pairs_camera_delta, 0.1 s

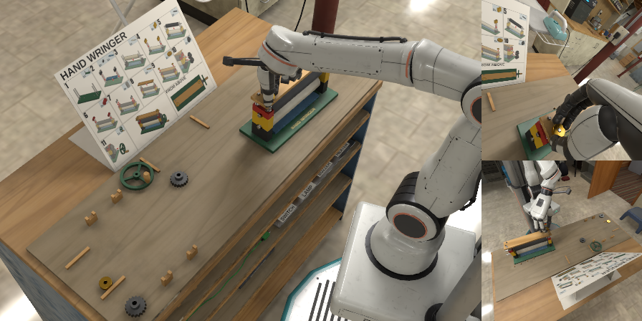R 71 -165 1388, -2 63 78, 10 -77 62, 19, tips 22 47 176, 34 87 177, 8 88 177, -15 61 79, -31 60 72. Camera 1172, 1 -63 -78

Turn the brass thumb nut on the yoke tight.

position x=+0 y=+0 z=+0 rotation rx=-0.4 ry=+13.2 rz=+14.8 grip=-15 thumb thumb_x=+2 thumb_y=+24 thumb_z=-8 index index_x=-3 index_y=-14 index_z=-5 middle middle_x=+0 middle_y=-12 middle_z=-5 ring ring_x=+0 ring_y=+0 ring_z=-1 little little_x=+1 little_y=+0 little_z=+1
